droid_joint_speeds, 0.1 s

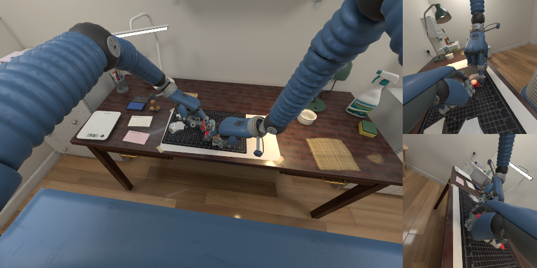R joints 113 -7 6 103 -57 36 1, 624 -38 10, 13 6 -99, 43 90 11, 0, tips 56 124 151, 50 176 193, 9 64 103, -19 60 95. L joints 94 6 6 49 -139 65 73, 715 157 18, -26 -12 -96, -13 99 -9, 0, tips 56 -124 151, 50 -176 193, 9 -65 103, -18 -60 95. Torso joints 294. Camera 100 13 703, 64 9 -76, 15 -99 0

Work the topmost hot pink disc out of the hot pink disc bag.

[0.00, 0.00, 0.00, 0.00, 0.00, 0.00, 0.00, 1.00, 0.000, 0.000, 0.000, 0.000, 0.000, 0.000, 0.000, 0.000, 0.000, 0.000, 0.000, 0.000, 0.00, 0.00, 0.00, 0.00, 0.00, 0.00, 0.00, 1.00, 0.000, 0.000, 0.000, 0.000, 0.000, 0.000, 0.000, 0.000, 0.000, 0.000, 0.000, 0.000, 0.000]
